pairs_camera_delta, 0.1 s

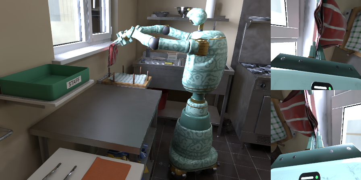R -153 -444 1785, -88 43 22, -48 -84 -26, 5. L -184 -399 1675, -80 33 50, 44 89 10, 4. Base. Camera 1413, 3 -94 -34

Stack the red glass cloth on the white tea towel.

R: position x=+1 y=+23 z=+8 rotation rx=+0.0 ry=+0.0 rz=-0.1 grip=-4 | L: position x=+0 y=+24 z=+7 rotation rx=+0.0 ry=+0.1 rz=+0.0 grip=-4
